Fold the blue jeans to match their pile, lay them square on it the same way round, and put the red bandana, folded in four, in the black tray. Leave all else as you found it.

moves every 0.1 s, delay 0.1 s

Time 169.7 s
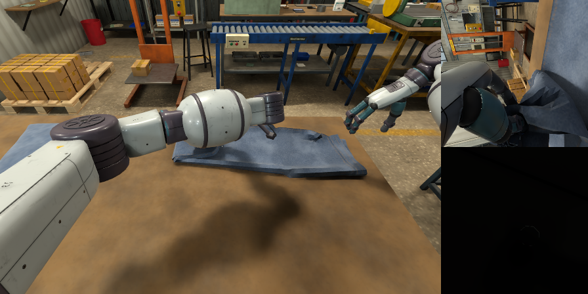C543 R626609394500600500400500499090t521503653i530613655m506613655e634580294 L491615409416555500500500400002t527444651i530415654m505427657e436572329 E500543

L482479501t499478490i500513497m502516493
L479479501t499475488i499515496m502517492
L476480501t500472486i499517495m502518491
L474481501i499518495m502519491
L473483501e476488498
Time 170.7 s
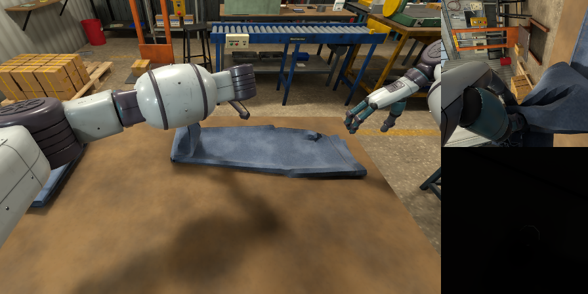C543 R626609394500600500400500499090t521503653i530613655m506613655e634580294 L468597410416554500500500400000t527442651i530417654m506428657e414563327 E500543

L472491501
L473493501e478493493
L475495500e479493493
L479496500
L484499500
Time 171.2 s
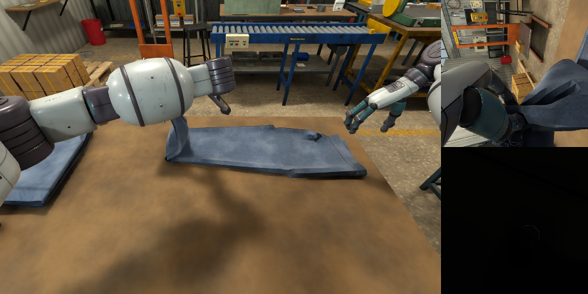C543 R626610394500600500400500499090t521503653i530613655m506613655e634580294 L454593410416554500500500400000t527442651i530417654m506428657e403560324 E500543

L492499501
hold
L500500500
hold
hold
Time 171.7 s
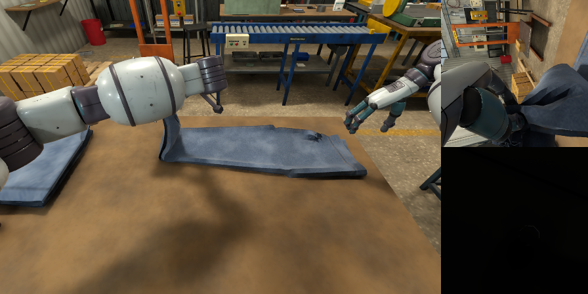C543 R626610394500600500400500499090t521503653i530613655m506613655e634580294 L450593410416554500500500400000t527442651i530417654m506428657e400560322 E500543

hold
hold
hold
hold
hold
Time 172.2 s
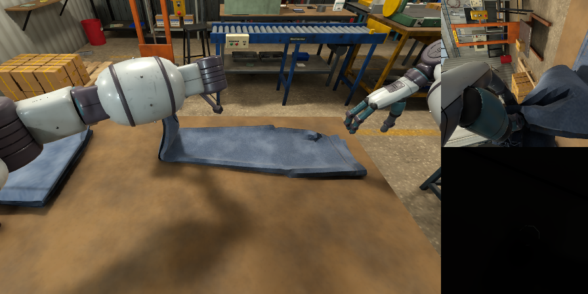C543 R626610394500600500400500499090t521503653i530613655m506613655e634580294 L449593410416554500500500400000t527442651i530417654m506428657e400560322 E500543

hold
hold
hold
hold
hold
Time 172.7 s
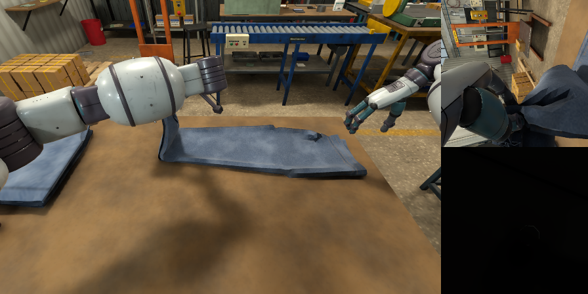C543 R626610394500600500400500499090t521503653i530613655m506613655e634580294 L449593410416554500500500400000t527442651i530417654m506428657e400560322 E500543

hold
hold
hold
L505501499
L510504499
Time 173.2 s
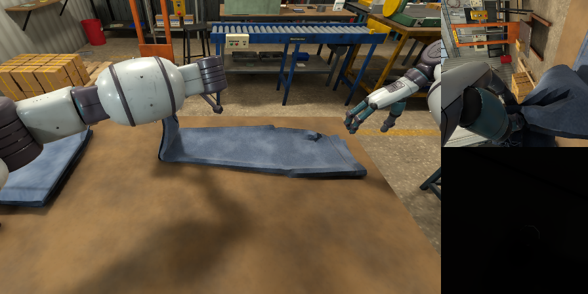C543 R626610394500600500400500499090t521503653i530613655m506613655e634580294 L449593410416554500500500400000t527442651i530417654m506428657e400560322 E500543

L516507499
L520509500
L523511499
L524512499e519505506
L524513499e520505506
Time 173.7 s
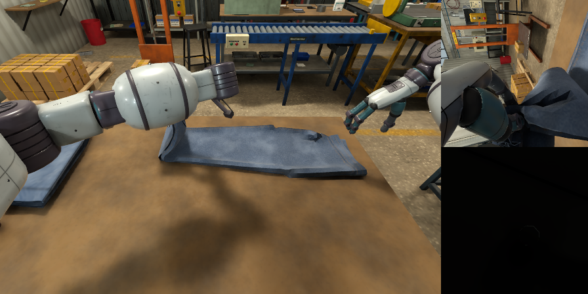C543 R626610394500600500400500499090t521503653i530613655m506613655e634580294 L459597410416554500500500400000t527442651i530417654m506428657e406563324 E500543

L524513499e521506506
L523516498e520509504
L523516498e520509504
L522517499
L522517499
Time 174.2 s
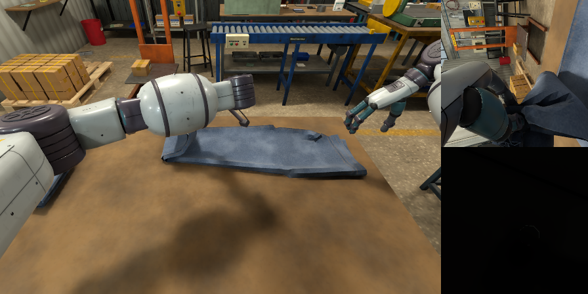C543 R626609394500600500400500499090t521503653i530613655m506613655e634580294 L470605409416554499501500400000t527442651i530417654m506428657e416566327 E500543

L521517499
L521518499
L521519499
L520519499
L520519499e519508501
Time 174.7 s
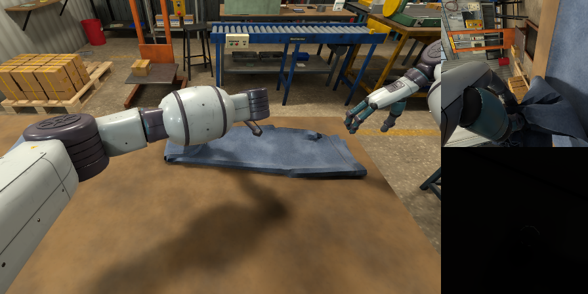C543 R626609394500600500400500499090t521503653i530613655m506613655e634580294 L481614409416554499501500400000t527442651i530417654m506428657e426572328 E500543

L519521499e519508500
L519520499e519509500
L518520499e519510499
L517520499
L515518499
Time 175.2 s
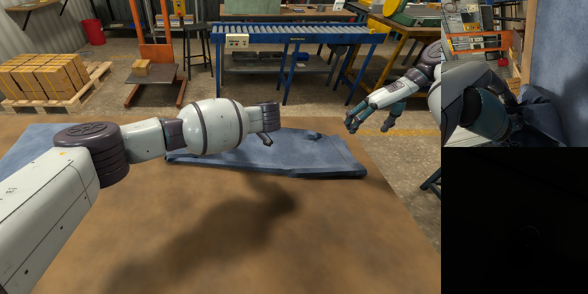C543 R626609394500600500400500499090t521503653i530613655m506613655e634581294 L490624408416554499501500400000t527442651i530417654m506428657e436577328 E500543

L512516499
L509511500
L505506500
hold
Lt498477489i500514496m500517492
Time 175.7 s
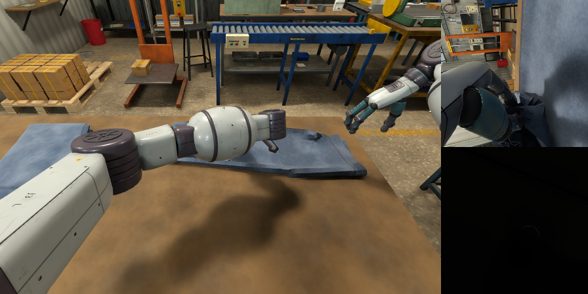C543 R626609394500600500400500499090t521503653i530613655m506613655e634580294 L495630408416554500500500400000t527442651i530417654m506428657e443580327 E500543

Lt497484493i500509497m500515493
Lt496490496i500505498m500513494
Li500505499
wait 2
Lt496494498i500503499m502508496
L501500500t495516502i500492500m501490499
L502500500t494540503i500481501m501473499
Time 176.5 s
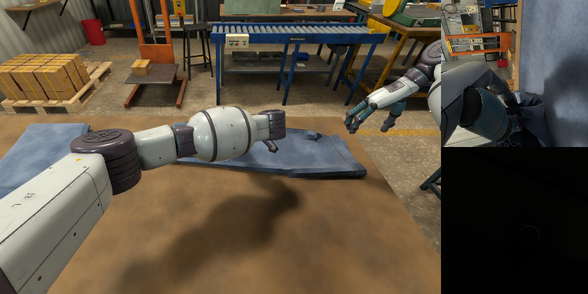C543 R626609394500600500400500499090t521503653i530613655m506613655e634580294 L495630408416554500500500400002t527444652i530415654m505428657e443581327 E500543

Lt495546502i500478501m501467499
L501500500t497538499m501474498
L501500500t499518498m500485498
L502500500t500506499m500494499
hold
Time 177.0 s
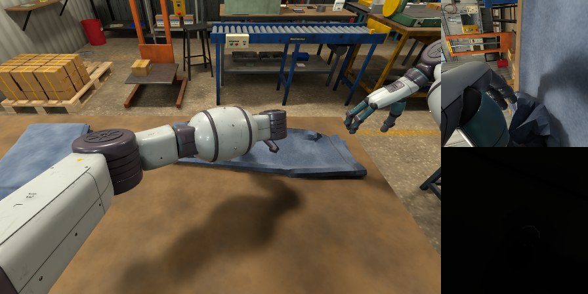C543 R626609394500600500400500499090t521503653i530613655m506613655e634580294 L496630408416554500500500400079t521493653i530393655m506393654e443581327 E500543

L502500500
hold
L502500500
hold
L502499500
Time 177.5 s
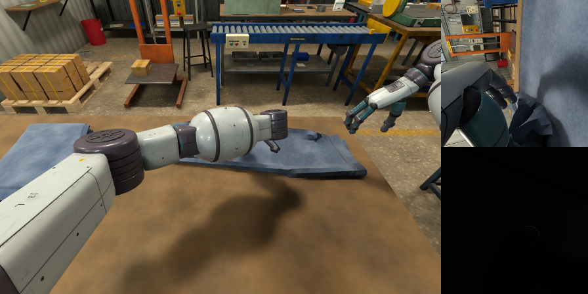C543 R626609394500600500400500499090t521503653i530613655m506613655e634580294 L497630408416554500500500400080t522493653i530392655m506392655e444581327 E500543

hold
L502500500
L502500500
hold
hold
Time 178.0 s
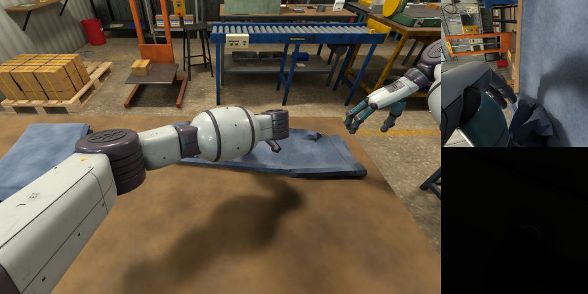C543 R626609394500600500400500499090t521503653i530613655m506613655e634580294 L497630408416554500500500400080t522493653i530392655m506392655e445581327 E500543

L501500500
L502500500
hold
hold
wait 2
L510498501
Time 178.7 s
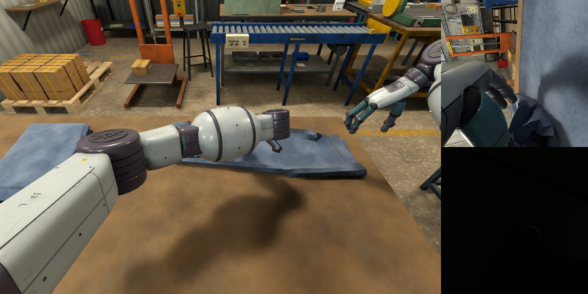C543 R626609394500600500400500499090t521503653i530613655m506613655e634580294 L498630408416554500500500400080t522493653i530392655m506392655e446581327 E500543

L521496501
L534491500e532492502
L538486500500499500500
L536479500500500499500
L528474500500500498500
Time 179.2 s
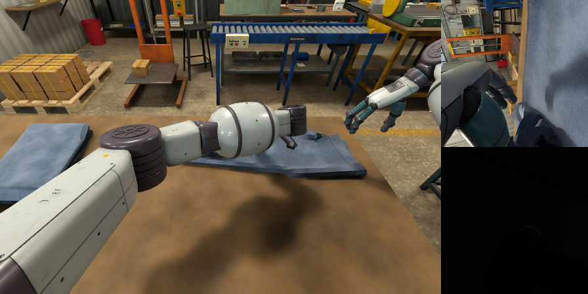C543 R626609394500600500400500499090t521503653i530613655m506613655e633580294 L511626408416554499501500400080t522493653i530392655m506392655e457578327 E500543

L517465499500500494500e505475507
L509455497500500490500e490468510
L504449496500500488500e480469510
L501452494500500487500e479479507
L497462493500500487500
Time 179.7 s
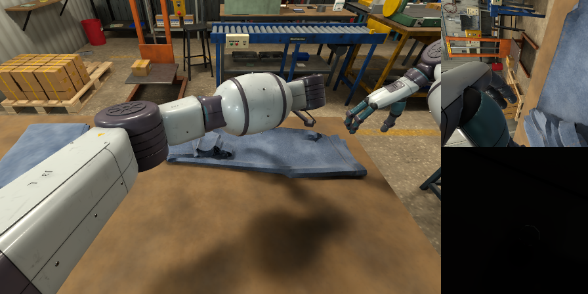C543 R626609394500600500400500499090t521503653i530613655m506613655e634580294 L519606407424565499501500400080t522493653i530392655m506392655e459566331 E500543

L490472493500499487500
L478481492499499486500
L466483492499499486500e449503498
L454486491500499486500e435495496
L447487490500499486500e430494492
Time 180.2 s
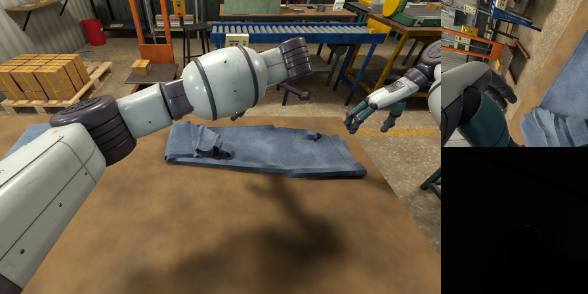C543 R626610394500600500400500499090t521503653i530613655m506613655e633580294 L510594403442581500500500400080t522493653i530392655m506392655e441565331 E500543

L442489489499500486500e428502486
L440491489499500486500e428509479
L440495489499499486500e432512475
L442495490499499486500e436511471
L446498490499499488500e442511470
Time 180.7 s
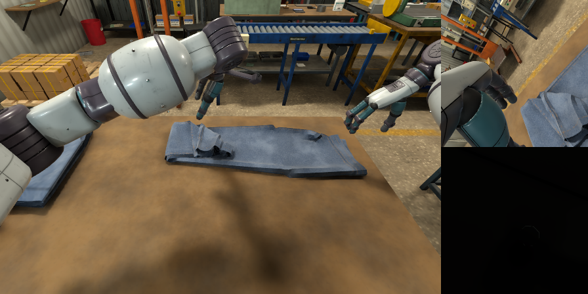C543 R626609394500600500400500499090t521503653i530613655m506613655e634580294 L483590397463593500500500400080t522493653i530392655m506392655e405566323 E500543

L449498491499499490500
L452500491499499491500
L453500491500500492500
L454501491500500493500e457502468
L453501491499500493500
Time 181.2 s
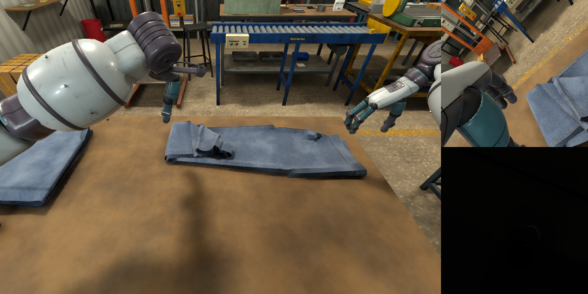C543 R626609394500600500400500499090t521503653i530613655m506613655e633580294 L458590393479598500500500400080t522493653i530392655m506392655e379571308 E500543

L453501492499500493500
L454502492500500493500
L454502492500499493500e468506463
L454503492500499493500e469504462
L456504492500500493500
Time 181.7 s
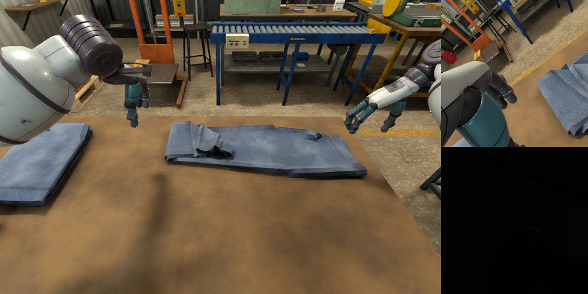C543 R626609394500600500400500499090t521503653i530613655m506613655e634581294 L435590388491600500501500400080t522493653i530392655m506392655e361572290 E500543

L459504493500500494500
L467503495500500495500
L476502497500500496500
L487502498
hold
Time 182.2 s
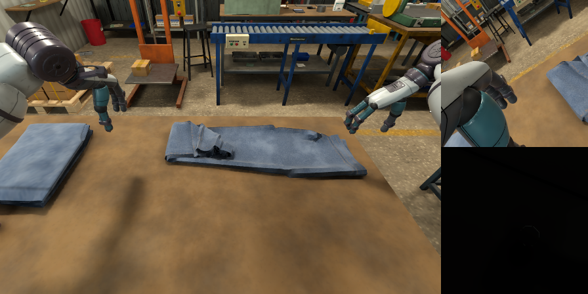C543 R626609394500600500400500499090t521503653i530613655m506613655e634580294 L419592386500600500500500400080t522493653i530392655m506392655e349571275 E500543

hold
hold
Lt506497501i500495499m500499500
Lt536478500i501477496m500486501
Lt564447485i504457487m500466500
